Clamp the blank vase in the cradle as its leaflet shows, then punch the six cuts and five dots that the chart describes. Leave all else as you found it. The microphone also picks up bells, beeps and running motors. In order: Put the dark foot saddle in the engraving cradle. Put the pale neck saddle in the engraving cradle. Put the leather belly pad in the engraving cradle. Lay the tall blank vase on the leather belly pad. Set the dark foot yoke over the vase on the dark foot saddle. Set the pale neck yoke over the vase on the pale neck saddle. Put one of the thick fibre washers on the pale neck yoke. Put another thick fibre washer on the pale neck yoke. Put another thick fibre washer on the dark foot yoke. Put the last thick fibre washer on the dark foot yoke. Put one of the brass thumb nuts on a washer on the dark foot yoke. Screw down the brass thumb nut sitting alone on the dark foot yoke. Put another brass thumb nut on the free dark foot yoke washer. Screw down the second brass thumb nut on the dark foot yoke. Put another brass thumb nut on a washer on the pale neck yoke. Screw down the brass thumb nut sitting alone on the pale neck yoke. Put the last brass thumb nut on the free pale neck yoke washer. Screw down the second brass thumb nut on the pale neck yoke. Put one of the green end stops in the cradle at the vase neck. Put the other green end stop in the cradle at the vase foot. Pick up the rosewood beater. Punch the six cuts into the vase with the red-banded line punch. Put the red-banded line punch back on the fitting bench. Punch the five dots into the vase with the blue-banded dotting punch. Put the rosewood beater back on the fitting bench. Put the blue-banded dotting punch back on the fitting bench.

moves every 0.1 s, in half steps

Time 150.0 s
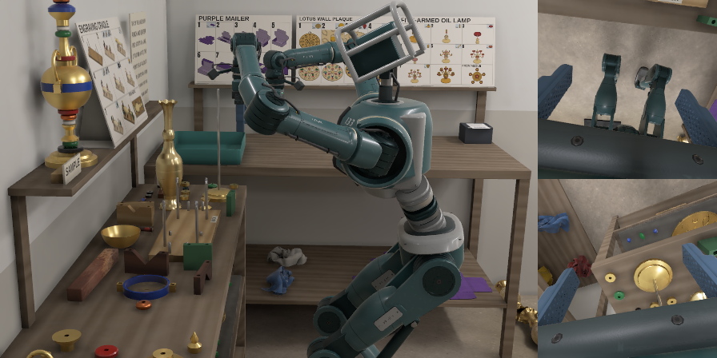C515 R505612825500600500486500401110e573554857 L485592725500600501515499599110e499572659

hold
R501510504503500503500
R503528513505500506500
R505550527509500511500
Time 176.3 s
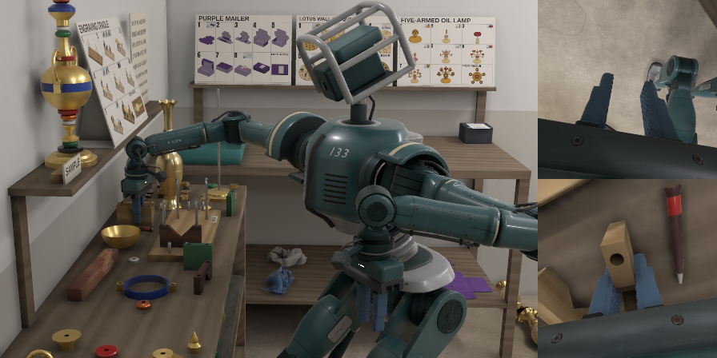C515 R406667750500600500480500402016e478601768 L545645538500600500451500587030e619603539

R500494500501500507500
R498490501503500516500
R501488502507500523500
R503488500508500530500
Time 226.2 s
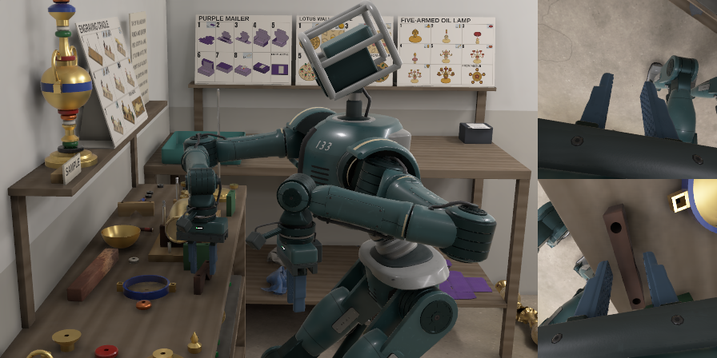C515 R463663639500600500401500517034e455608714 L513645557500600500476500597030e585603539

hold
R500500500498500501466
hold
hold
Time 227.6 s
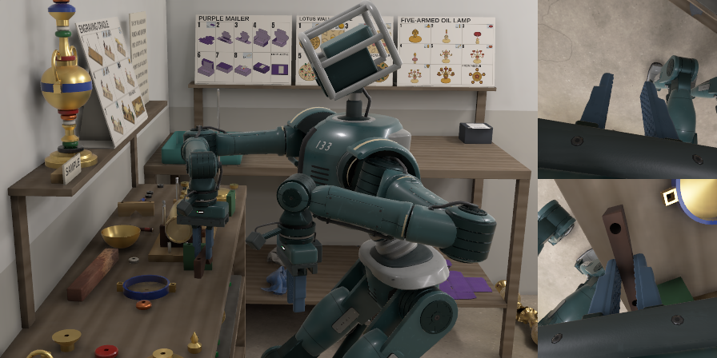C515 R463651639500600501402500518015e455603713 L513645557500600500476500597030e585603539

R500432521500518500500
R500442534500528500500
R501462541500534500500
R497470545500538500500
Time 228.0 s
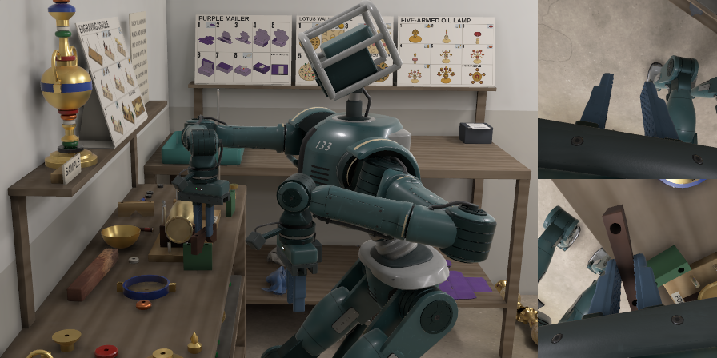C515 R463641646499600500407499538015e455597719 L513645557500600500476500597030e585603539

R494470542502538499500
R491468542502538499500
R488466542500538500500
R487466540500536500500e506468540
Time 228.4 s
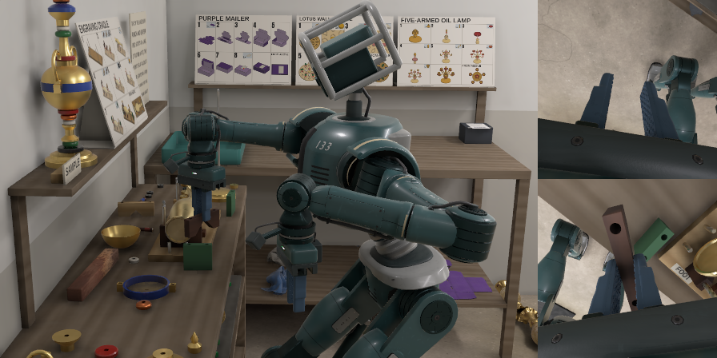C515 R461634655500600500421500562015e455594727 L513645557500600500476500597030e585603539

R489466539500536500500e510454542
R489466539500538500500e511458541
R487466540500538500500
R484468540502538499500
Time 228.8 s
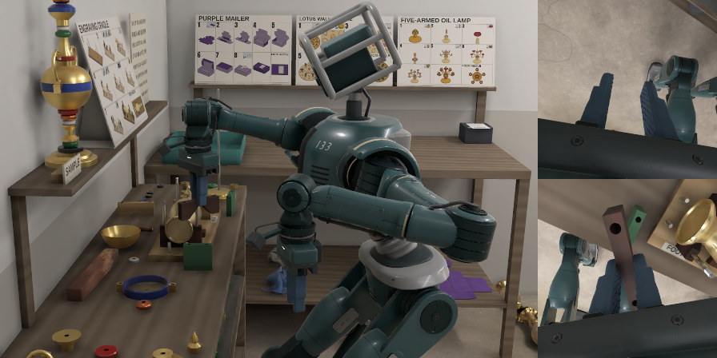C515 R458627663500600500441500581015e457587736 L513645557500600500476500597030e585603539

R482470537500538500500
R478476535501538502500
R472482535501536502500
R465488533502536499500
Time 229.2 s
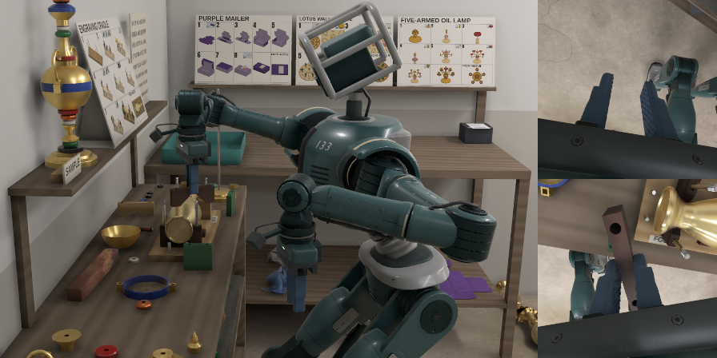C515 R453622671500600500464500593015e459584743 L513645557500600500476500597030e585603539

R462492530500538500500
R458496528501538502500
R456498525501536502500
R459498522500532500500
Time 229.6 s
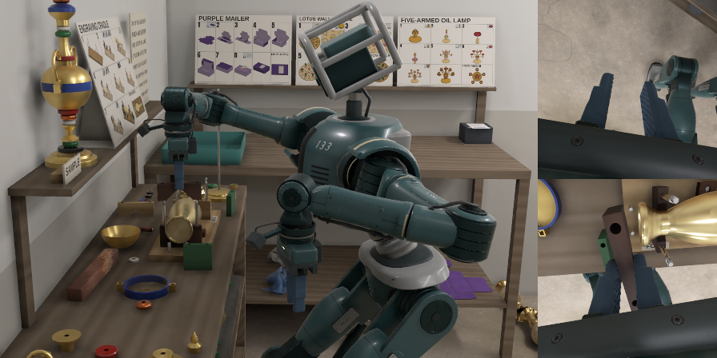C515 R444621676500600501490499600015e460584747 L513645557500600500476500597030e585603539

R468500517500526500500
R478500514500518500500
R485500507500512500500
R493500504
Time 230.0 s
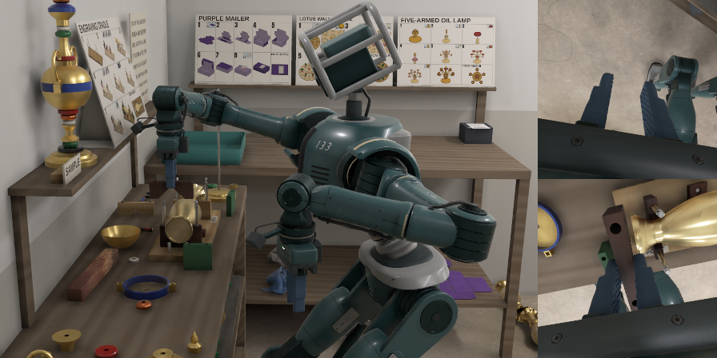C515 R440621679500600500503500600015e460584748 L513645557500600500476500597030e585603539

hold
R500500500
hold
R501500502
R504500517
R510500536498498501500
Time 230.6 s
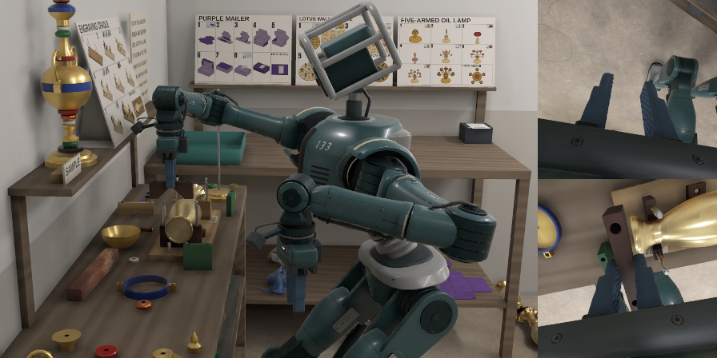C515 R440621680500600501503499600015e461584750 L513645557500600500476500597030e585603539

R512500551498496501500
R514502554
R510510536500498500500
R506516519
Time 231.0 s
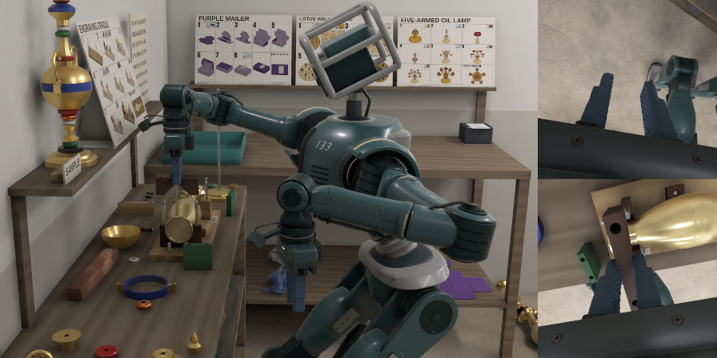C515 R443622690499600499501501600015e465586759 L513645557500600500476500597030e585603539

R502518506
R500518503
R500516500
R500512500
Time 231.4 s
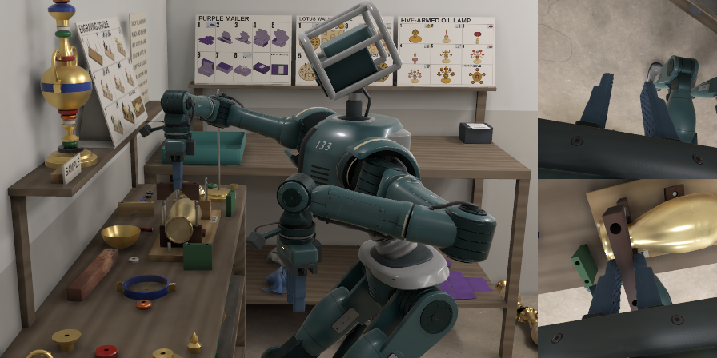C515 R443626690499600500501500600015e465588760 L513645557500600500476500597030e585603539

R500506500
hold
hold
R500512500
R500526500500500497500
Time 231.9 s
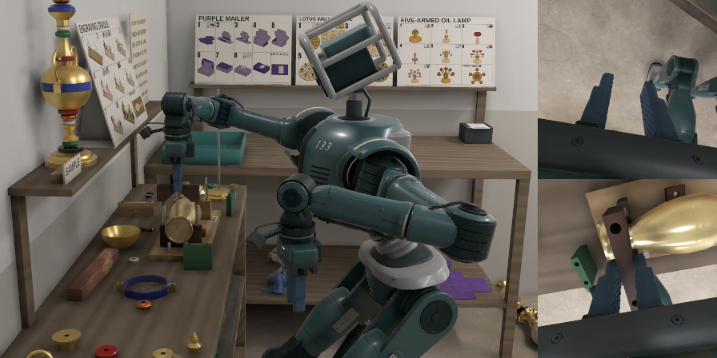C515 R443627690499600500501500600015e465588760 L513645557500600500476500597030e585603539

R500544500
R500564500
R501568502
R501570502
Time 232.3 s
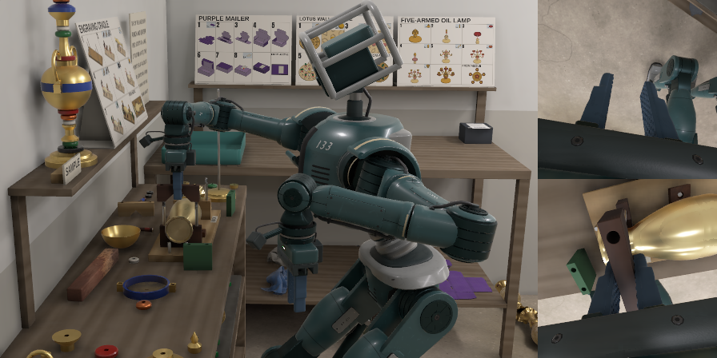C515 R443633690500600499501501600015e465592761 L513645557500600500476500597030e585603539

R501556502
R501548502
R501550502
R501548502
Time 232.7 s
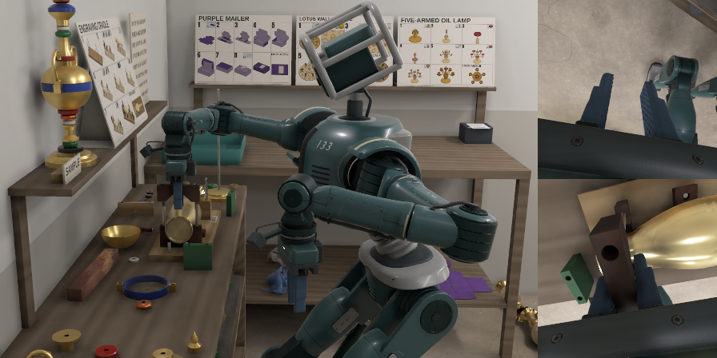C515 R443639690500600500501500600016e465594762 L513646557500600500476500597030e585603539

R501532502
hold
hold
R501514502
R501510502e501494502
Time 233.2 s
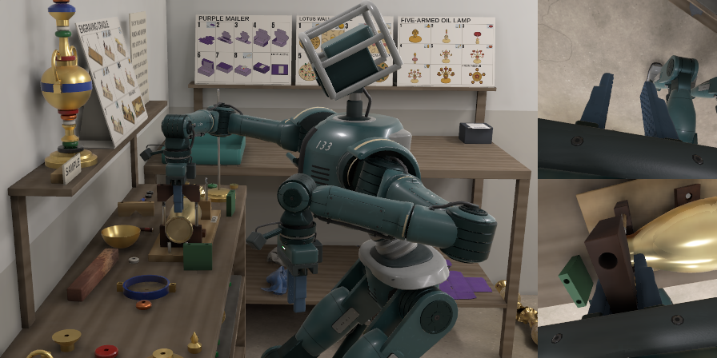C515 R443641690500600500501500600016e465595762 L513645557500600500476500597030e585603539

R501506502e501494502
R501504502500500500514
R501502502500500500504
R500500500
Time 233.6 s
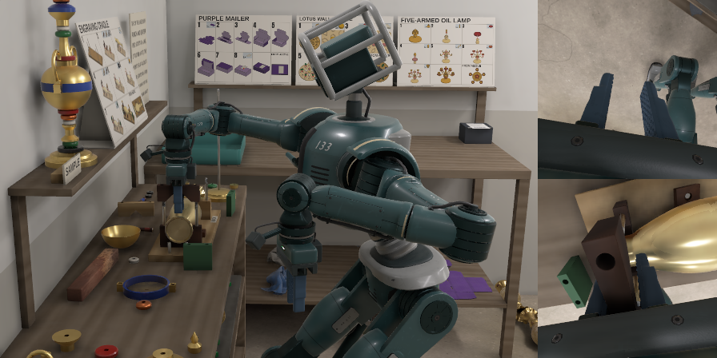C515 R443641690500600500501500600020e465594762 L513645557500600500476500597030e585603539

R498488501
R500476503
R500464503
R500456500
